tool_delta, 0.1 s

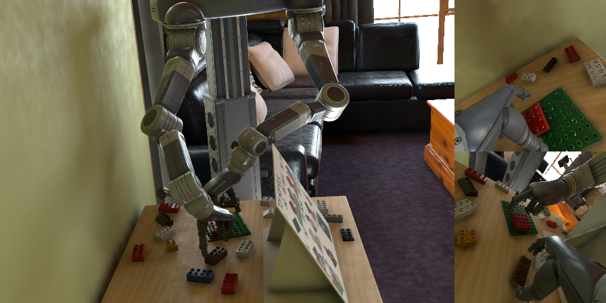R -91 731 1386, 0 100 0, 54 0 84, 76, tips 15 1 124, 24 92 125, 7 92 126, -10 40 66, -22 39 60. L -79 720 1562, 0 100 0, 97 0 25, 96, tips 15 11 123, 24 -104 125, 6 -104 125, -10 -40 66, -22 -39 60. Base. Camera 777, -2 32 95, 100 8 0

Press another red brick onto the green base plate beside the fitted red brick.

R500500500500500500501t501500500i500501500m500500500r500500499l500500500 L500500500t500501500i500498500m500498500r500500500l500500500 B500500500
